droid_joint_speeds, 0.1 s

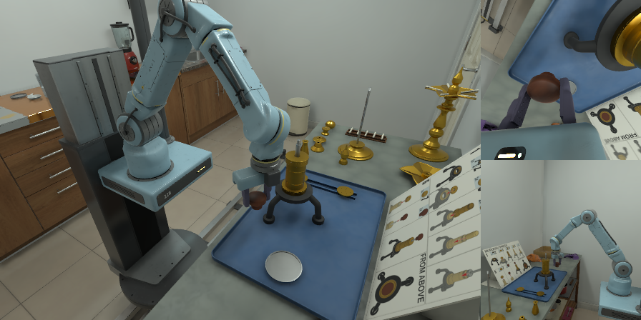R joints -6 31 -15 105 -2 52 4, 552 -42 126, 0 1 -100, 56 83 1, 46. Torso joints 483. Base. Camera 786 -509 552, -46 71 -52, 85 53 -3

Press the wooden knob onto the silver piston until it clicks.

[-0.24, -0.25, -0.05, -0.42, -0.38, 0.78, 0.10, 0.50, 0.000, 0.000, 0.000, 0.00]
